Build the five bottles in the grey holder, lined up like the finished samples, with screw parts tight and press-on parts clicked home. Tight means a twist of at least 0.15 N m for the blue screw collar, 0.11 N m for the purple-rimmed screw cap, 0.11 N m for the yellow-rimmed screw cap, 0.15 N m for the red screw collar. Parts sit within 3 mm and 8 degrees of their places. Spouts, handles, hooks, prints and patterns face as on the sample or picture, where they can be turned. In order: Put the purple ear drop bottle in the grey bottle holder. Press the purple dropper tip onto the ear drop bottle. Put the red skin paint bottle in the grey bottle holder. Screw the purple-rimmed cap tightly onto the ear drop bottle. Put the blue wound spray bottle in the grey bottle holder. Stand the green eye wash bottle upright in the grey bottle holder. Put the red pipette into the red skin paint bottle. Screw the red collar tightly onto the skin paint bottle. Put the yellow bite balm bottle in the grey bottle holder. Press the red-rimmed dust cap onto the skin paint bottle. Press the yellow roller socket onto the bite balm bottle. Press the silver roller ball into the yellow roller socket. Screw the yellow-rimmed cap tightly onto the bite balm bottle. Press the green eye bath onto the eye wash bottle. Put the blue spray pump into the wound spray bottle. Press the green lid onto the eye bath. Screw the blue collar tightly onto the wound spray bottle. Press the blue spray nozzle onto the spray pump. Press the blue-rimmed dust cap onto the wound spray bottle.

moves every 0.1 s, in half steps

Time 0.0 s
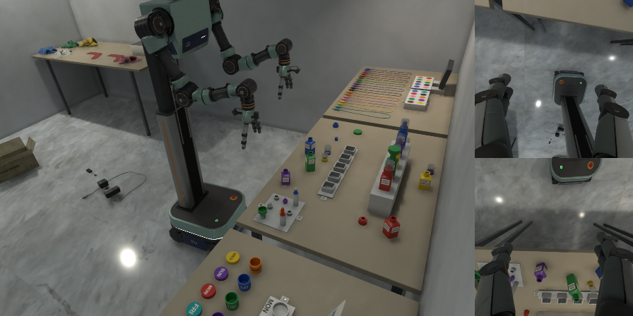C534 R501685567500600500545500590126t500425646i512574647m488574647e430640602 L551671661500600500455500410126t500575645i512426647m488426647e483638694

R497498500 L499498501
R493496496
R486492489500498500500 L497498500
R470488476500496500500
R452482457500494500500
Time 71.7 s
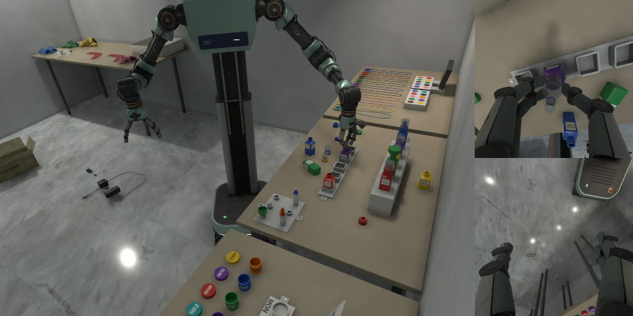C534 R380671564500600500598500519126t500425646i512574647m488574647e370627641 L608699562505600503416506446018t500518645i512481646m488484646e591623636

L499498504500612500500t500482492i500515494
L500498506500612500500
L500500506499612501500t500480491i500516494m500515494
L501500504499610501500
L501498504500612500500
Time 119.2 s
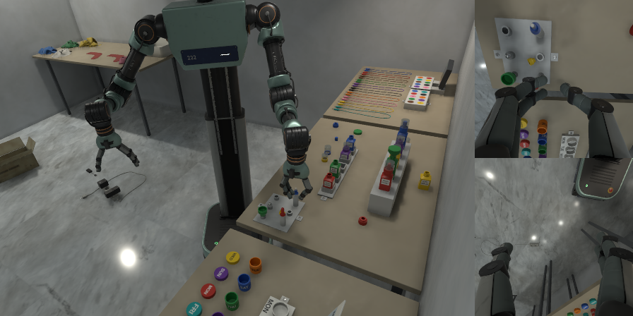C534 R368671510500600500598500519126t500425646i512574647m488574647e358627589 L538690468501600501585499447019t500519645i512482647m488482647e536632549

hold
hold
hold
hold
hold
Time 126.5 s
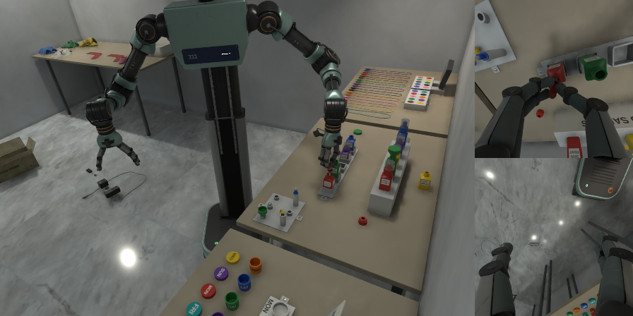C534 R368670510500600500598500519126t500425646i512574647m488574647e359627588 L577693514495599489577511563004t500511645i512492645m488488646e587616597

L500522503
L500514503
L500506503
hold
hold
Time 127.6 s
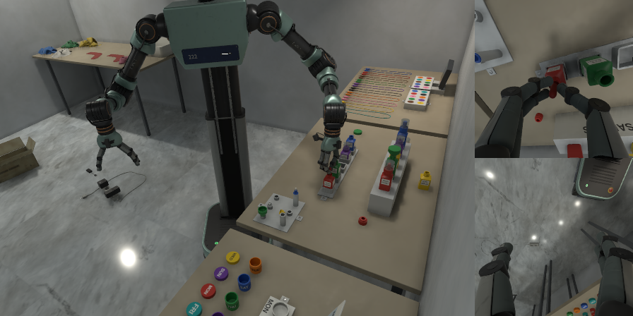C534 R368670510500600500598500519126t500425646i512574647m488574647e359627588 L577697514496599489577510563008t500514645i512490645m488486646e584619597

Li500495500m500496500
Lt500503500i500495501
Li500495501
Lt500502500i500496501
Lt500501501
Lt500501501
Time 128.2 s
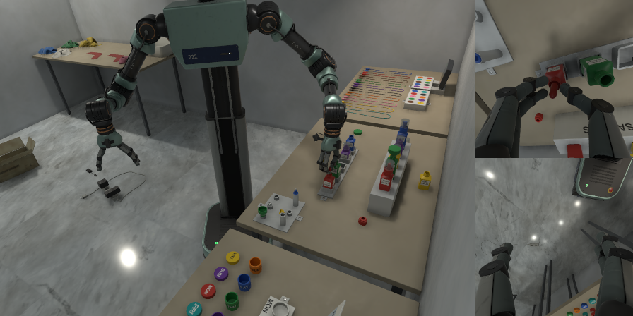C534 R368670510500600500598500519126t500425646i512574647m488574647e359627588 L577697514496599489577510563018t500518646i512483646m488483646e584619597

Li500499501
hold
L500492503
L499480501
L490464499t500508500i500492500m500491500
L472450494t500511500i500490500m500489500
L445450484t500509500
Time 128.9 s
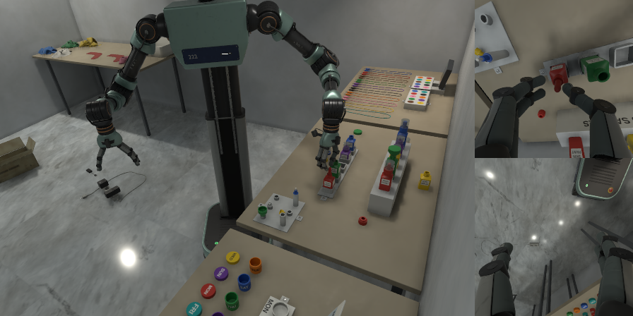C534 R369670510500600500598500519126t500425646i512574647m488574647e359627588 L574691513496599489577510563030t500524646i512477647m488477646e587617597

L417468476
L400484470
L394492470
L407498474
L427504480
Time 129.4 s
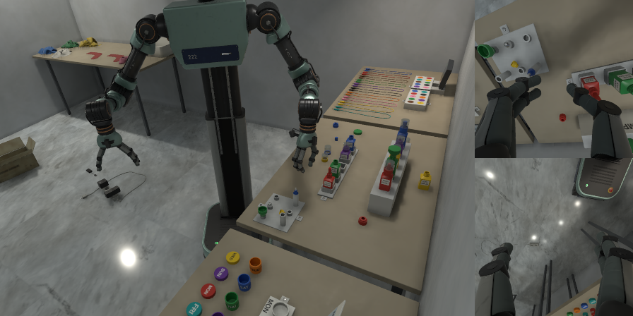C534 R368671510500600500598500519126t500425646i512574647m488574647e359627588 L550686506496599489577510563039t500529646i512472647m488472646e563635591

L448510487
L472512494
L487512499
hold
hold
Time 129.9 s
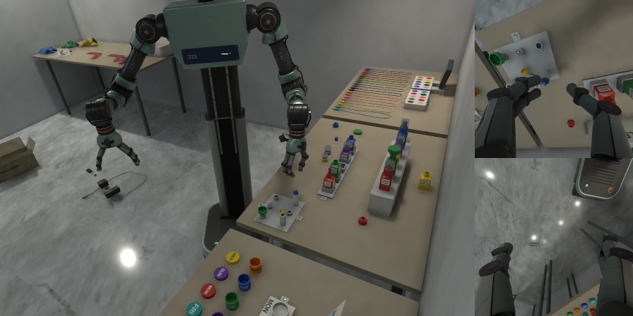C534 R368671510500600500598500519126t500425646i512574647m488574647e359627588 L542689503496599489577510563039t500529646i512472647m488472646e552640589

hold
hold
B503502502
B510509510
B521518520
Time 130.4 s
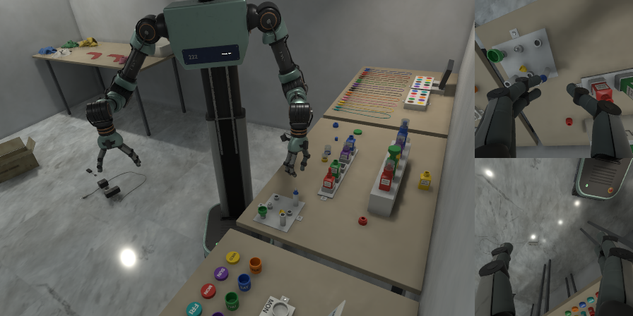C534 R371671507500600499598500521126t500425646i512574647m488574647e360627585 L546688503497599488576510564039t500529646i512472647m488472646e554640588

B531527530
B539534537
B544539543
B546541545
B544539543
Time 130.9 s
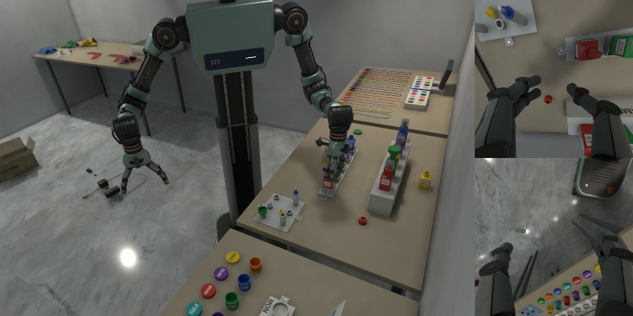C534 R409671470500600500594500535126t500425646i512574647m488574647e383627550 L582690492497599489565510575039t500529646i512472647m488472646e574640580

B541537541
B533530534
B525522526
B514512514
hold
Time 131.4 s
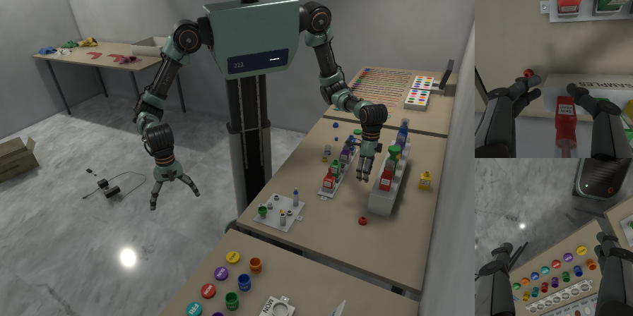C534 R435670452499600500590501543126t500425646i512574647m488574647e404627525 L605690490498599488558511581039t500529646i512472647m488472646e592640576

hold
hold
hold
hold
hold
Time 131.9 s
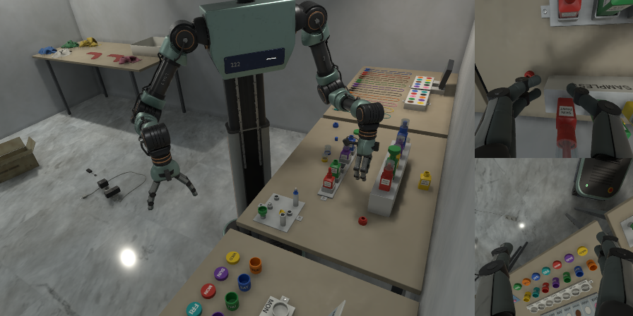C534 R434671452500600500590500543126t500425646i512574647m488574647e405627525 L604689491499599488558510581039t500529646i512472647m488472646e591640575

hold
hold
hold
hold
L499506493500496500500
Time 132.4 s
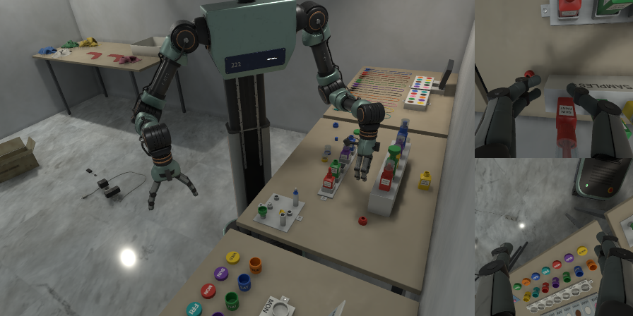C534 R434670452500600500590500543126t500425646i512574647m488574647e405627525 L604689490499599488558510581039t500529646i512472647m488472646e591640575

L497516483501492501500
L494526472503484503500
L493534465504476501500
L489538460504468501500
L487538459504466501500
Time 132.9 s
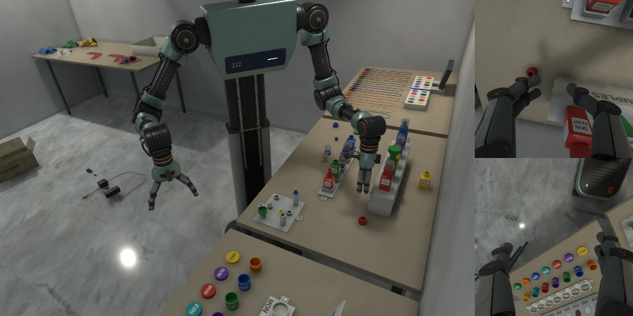C534 R434671452500600500590500543126t500425646i512574647m488574647e405627525 L602698481499600491540508591039t500529646i512472647m488472646e585642566

L490538459504464501500
L492538460503466503500
L490540459503466503500
L492538460503468500500
L492534463503474500500
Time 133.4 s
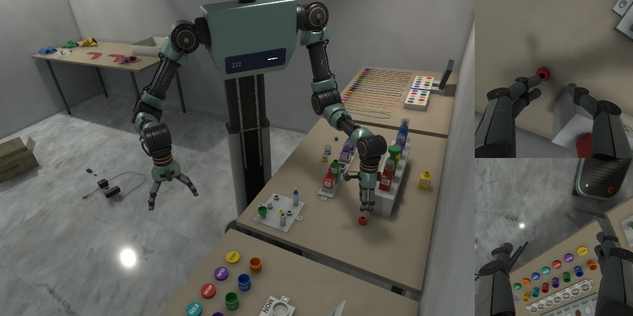C534 R434671452500600500590500543126t500425646i512574647m488574647e405627525 L599709470500600495510505599039t500529646i512472647m488472646e579640551

L493530467503480500500
L494522477500490500500
L497514486499496499500
L499506496
hold
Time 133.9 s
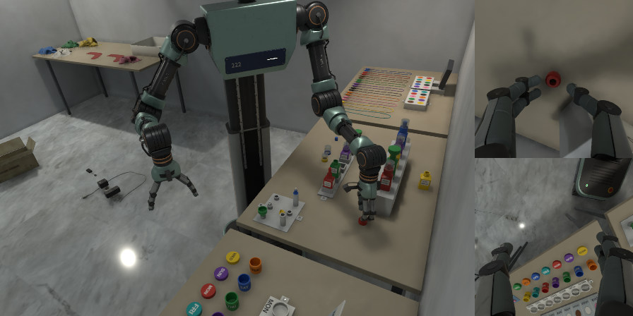C534 R434671452500600500590500543126t500425646i512574647m488574647e404627525 L598713465500600496503504600039t500529646i512472647m488472646e578638543

L500498503
hold
hold
L501506501500498503500
L503516500
L503526500
